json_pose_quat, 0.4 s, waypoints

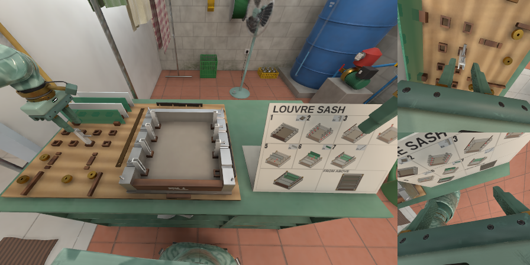R 401 -363 1058, -1 -1 -100, -1 -100 1, 110. L 482 491 899, 0 0 -100, -100 -8 0, 32. Base. Head 5 50. Camera 197 8 1246, 64 6 -77, 9 -100 0
{"right": {"position": [0.401, -0.363, 1.058], "rotation": [0.003, 1.000, -0.003, -0.003], "gripper": 0.110}, "left": {"position": [0.482, 0.491, 0.899], "rotation": [0.001, 0.736, -0.677, -0.001], "gripper": 0.032}, "base": [0.000, 0.000, 0.000], "head": [0.094, 0.871]}

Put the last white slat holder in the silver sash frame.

{"right": {"position": [0.402, -0.364, 1.058]}, "left": {"position": [0.482, 0.506, 0.898], "rotation": [-0.004, 0.738, -0.675, -0.001]}}
